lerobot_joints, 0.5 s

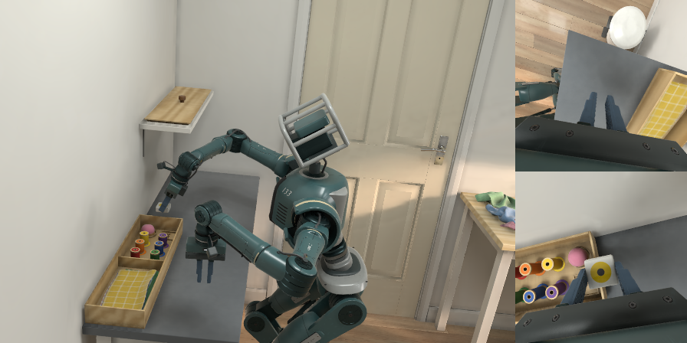R joints 105 36 -101 97 -101 76 67, 560 -153 885, 42 -3 -91, -8 -100 0, 49. L joints 103 78 -85 115 -80 105 -51, 369 366 914, 0 1 -100, 100 1 0, 17. Torso joints 247. Base. Camera 314 1636 1752, -5 -93 -36, -100 2 9
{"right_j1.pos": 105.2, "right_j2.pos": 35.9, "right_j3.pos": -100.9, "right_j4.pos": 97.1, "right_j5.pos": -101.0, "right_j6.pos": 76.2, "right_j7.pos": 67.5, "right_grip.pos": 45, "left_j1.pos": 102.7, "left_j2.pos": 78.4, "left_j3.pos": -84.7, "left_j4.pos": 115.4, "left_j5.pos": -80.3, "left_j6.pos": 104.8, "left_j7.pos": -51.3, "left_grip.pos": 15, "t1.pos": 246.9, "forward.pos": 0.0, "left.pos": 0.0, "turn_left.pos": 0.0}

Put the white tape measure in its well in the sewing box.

{"right_j1.pos": 105.1, "right_j2.pos": 30.2, "right_j3.pos": -100.0, "right_j4.pos": 99.6, "right_j5.pos": -101.7, "right_j6.pos": 78.4, "right_j7.pos": 75.6, "right_grip.pos": 35, "left_j1.pos": 102.7, "left_j2.pos": 78.4, "left_j3.pos": -84.7, "left_j4.pos": 115.4, "left_j5.pos": -80.3, "left_j6.pos": 104.8, "left_j7.pos": -51.4, "left_grip.pos": 15, "t1.pos": 246.9, "forward.pos": 0.0, "left.pos": 0.0, "turn_left.pos": 0.0}
